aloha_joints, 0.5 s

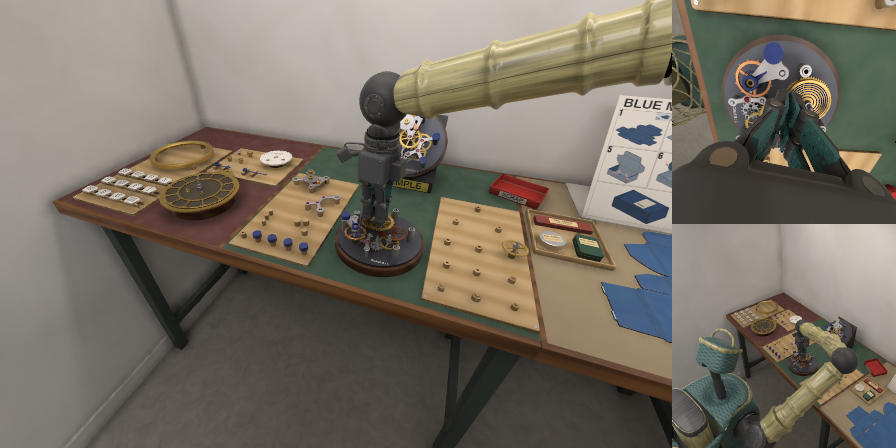R joints 131 22 59 105 -55 -71 0, 669 22 78, 0 -1 -100, 92 -40 0, 3. Torso joints 459. Base. Camera 136 14 452, 78 14 -61, 17 -99 0
[2.286, 0.380, 1.029, 1.828, -0.961, -1.242, -0.007, 0.02, 0.459, 0.000, 0.000, 0.000]

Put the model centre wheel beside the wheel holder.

[2.360, 0.527, 1.027, 1.920, -0.960, -1.311, -0.045, 0.00, 0.459, 0.000, 0.000, 0.000]
